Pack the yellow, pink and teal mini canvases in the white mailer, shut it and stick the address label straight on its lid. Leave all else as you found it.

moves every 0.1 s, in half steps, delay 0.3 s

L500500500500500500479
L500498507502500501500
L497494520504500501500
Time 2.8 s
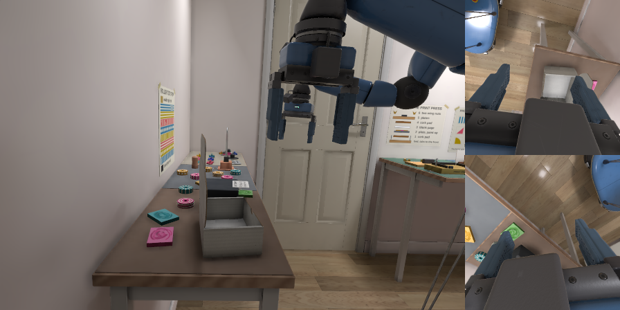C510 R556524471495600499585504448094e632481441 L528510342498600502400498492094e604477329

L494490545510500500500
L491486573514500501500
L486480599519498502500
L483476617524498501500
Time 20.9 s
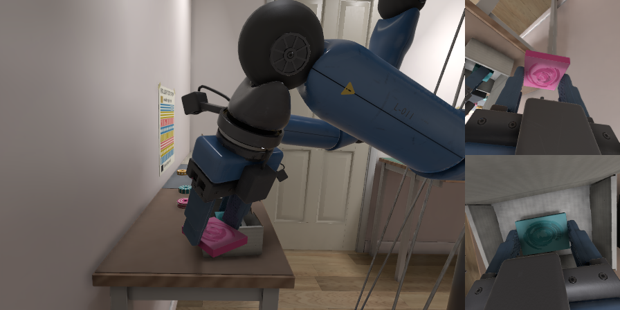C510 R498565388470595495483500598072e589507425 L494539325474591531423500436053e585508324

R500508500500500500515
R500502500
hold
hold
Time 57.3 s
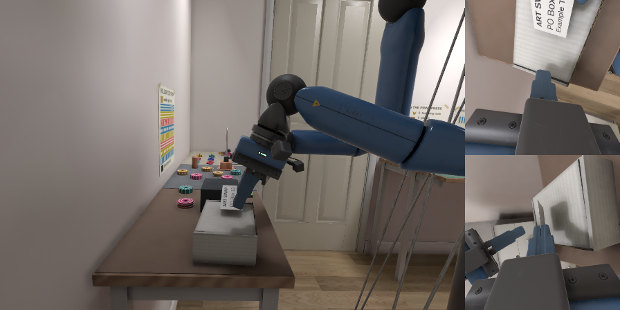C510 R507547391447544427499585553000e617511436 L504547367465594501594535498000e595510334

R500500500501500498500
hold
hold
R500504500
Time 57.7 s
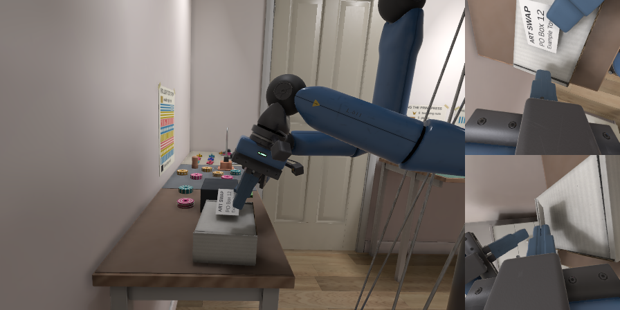C510 R505547386447544427499585553000e615511436 L504547367465594501594535498000e595510334

R499510502
R497518500 L495504506
R497524500 L488512516
R497524500 L478522526
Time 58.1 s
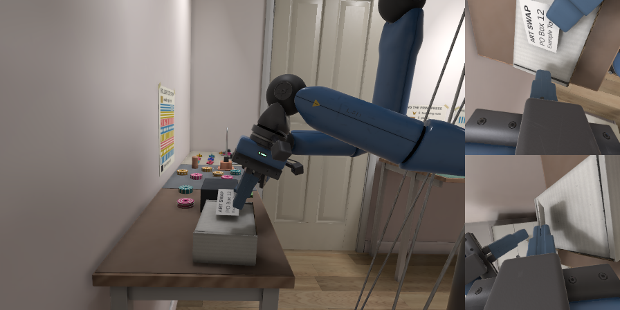C510 R505548386448545428499585553000e615511436 L504547367465594501594535498000e595510334

R499520502 L472528534
R500514500 L473530532
R500510500 L478528529
L488524516
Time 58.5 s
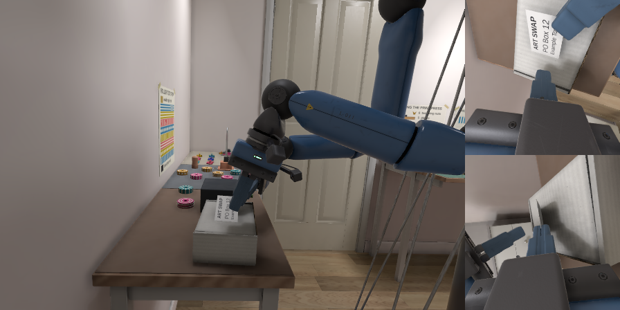C510 R505552386448545428499585553000e613511436 L501550370465594501594535498000e593509335

L496520505
L500516500
L500512500
hold
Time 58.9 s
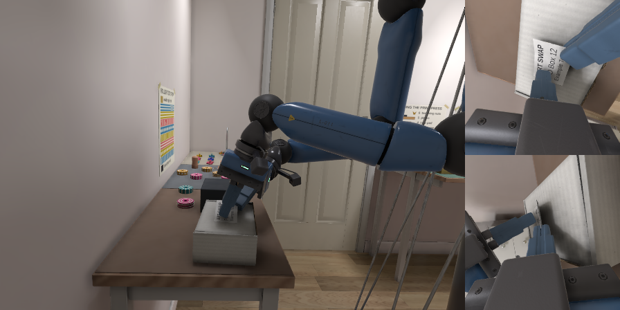C510 R504555386448545428499585553000e613511436 L497556376465594501594535498000e588508338

hold
R502500501500500500510
hold
R500500500
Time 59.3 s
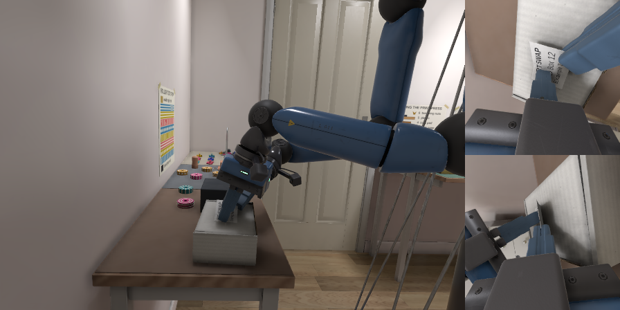C510 R504554386448545428499585553000e613511436 L497558376465594501594535498000e588508338

hold
R502500501
R504496505
R509492512
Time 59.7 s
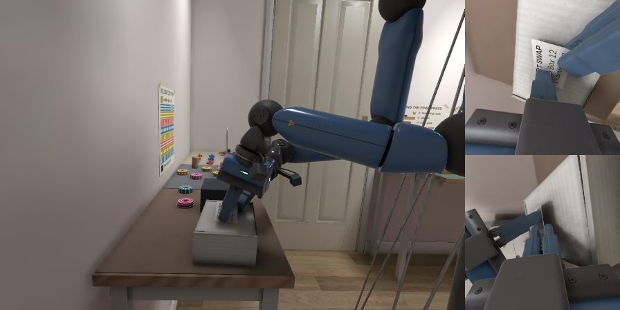C510 R504554386447545428499585553010e613511436 L497558376465594501594535498000e588508338

R515486524
R518480536500500500540
R518470553 L501498498
R515464566 L500492503500500497500
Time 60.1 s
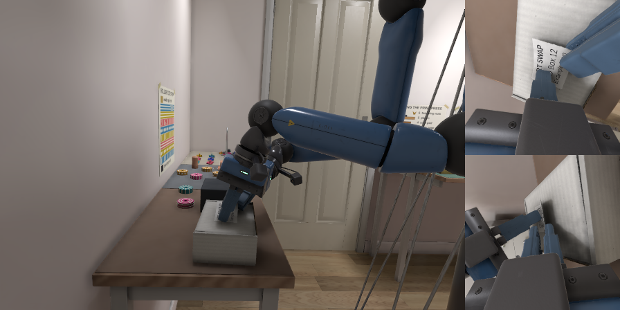C510 R505554387448545428499585553010e614511436 L497558376465594501594535498000e588508338

R509462572 L501490518
R503462572 L501492533
R501470556 L500500530
R499482534 L500508517
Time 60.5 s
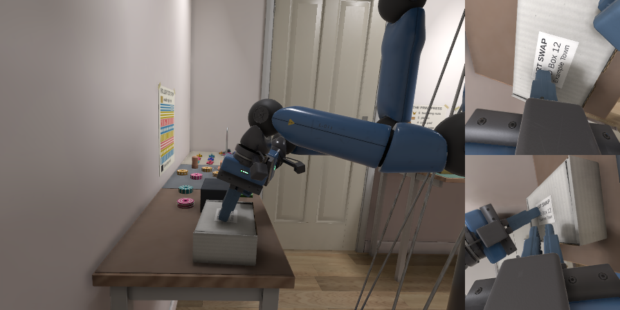C510 R510548398447545428499585553015e619511436 L497557376466594501594534498000e587508339

R498492516 L500512507
L499510502
L500508500
hold
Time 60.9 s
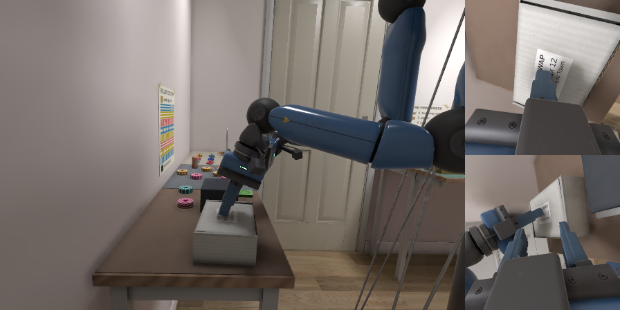C510 R510542410448545428499585553050e619511435 L497557381466594501594534498000e586507341

L500500500
L500492503
L500490520
L502492534
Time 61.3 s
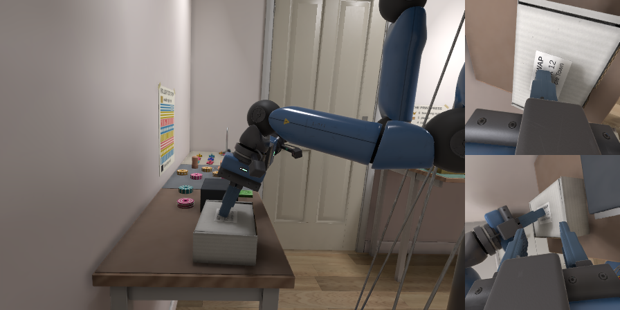C510 R510541411447545428499585553050e619511435 L497558382466594501594534498000e585507341

L501500528
L502506517
L500510507
L499512502
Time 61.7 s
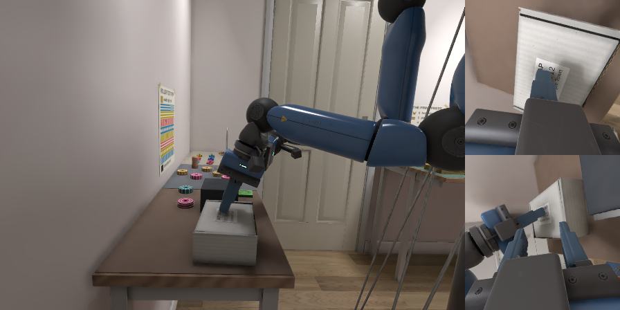C510 R510541411448545428499585553050e619511435 L497557386466594501594534498000e584507343

hold
L500508500
hold
hold
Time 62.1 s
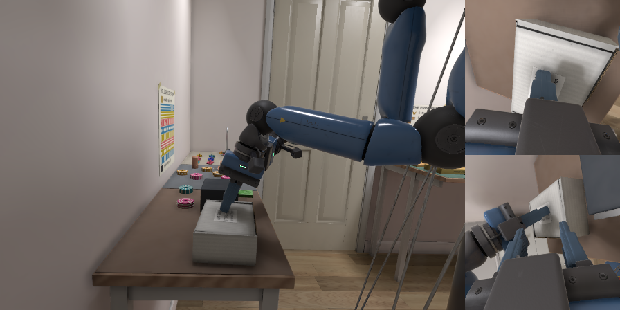C510 R510541411448545428499585553050e619511435 L497558388466594501594534498000e584506344

hold
hold
R497500500
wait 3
L500502500
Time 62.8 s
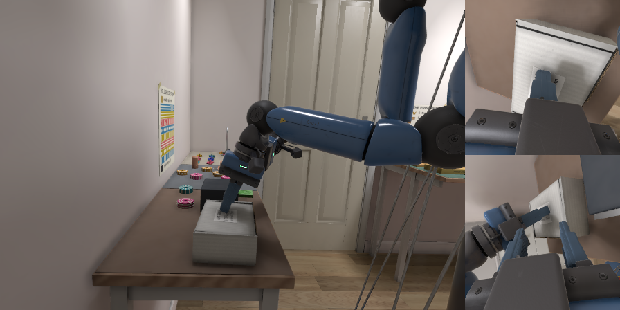C510 R510541411447545428499585553050e618511435 L497558388466594501594534498000e584506344

L501496498
L502482494
R500500500 L502466487500500500540
L506454469500500500540
L511448448500500500540
L517448428500500500540
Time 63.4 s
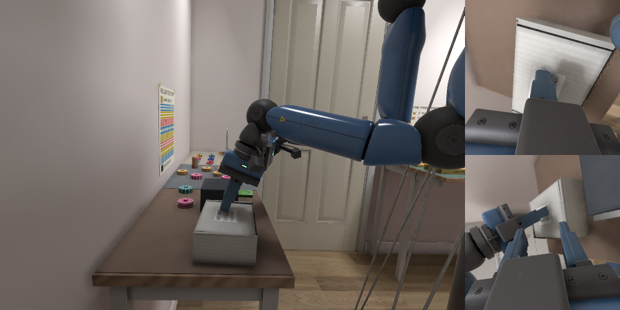C510 R510541411448545428499585553050e618511435 L497557388466594500594534498000e584507343

L518450416500500500540
L518456419500500500540
L515462429500500500534
L510474450
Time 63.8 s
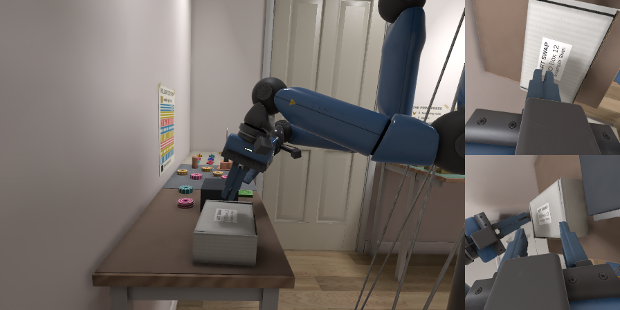C510 R510541411448545428499585553050e618511435 L499546377466594501594534498012e588508339

L506484472
L501494488
hold
L500500500
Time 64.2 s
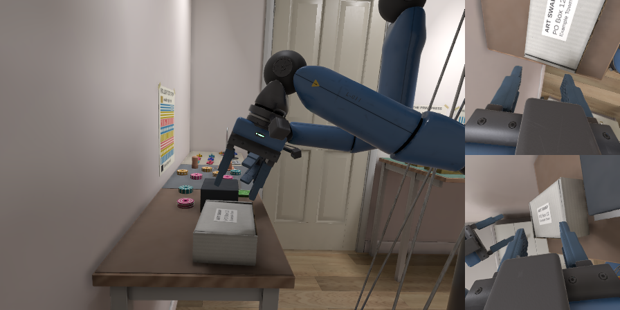C510 R510541411448545428499585553050e618511435 L502537362466594502594534498060e592509334

hold
hold
hold
hold
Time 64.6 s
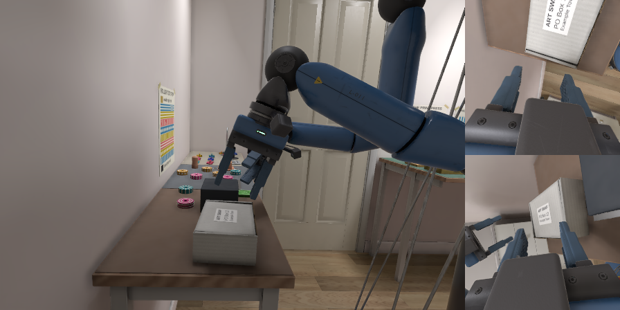C510 R510541411448545428499585553050e618511435 L502537360466594501594534498060e593510334

hold
hold
hold
hold
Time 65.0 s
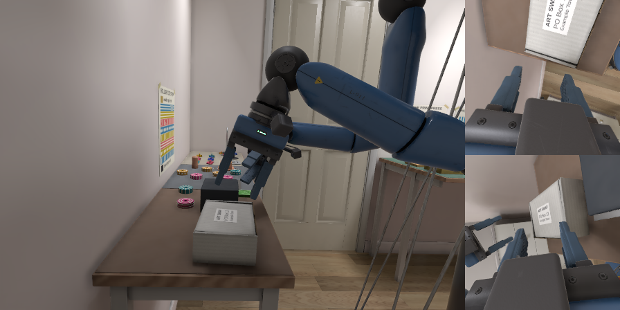C510 R510541411448545428499585553050e618511435 L503537360466594501594534498060e593510334

hold
hold
hold
hold
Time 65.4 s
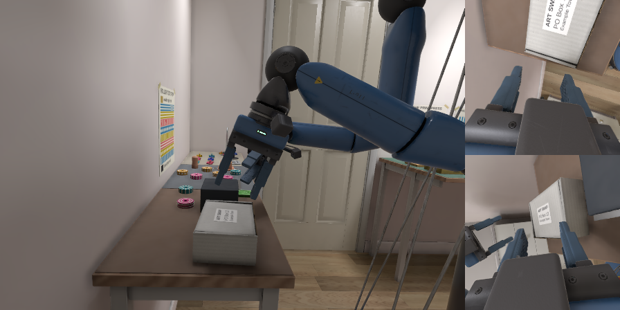C510 R510541411448545428499585553050e618511435 L503537360466594501594534498060e593510334

done
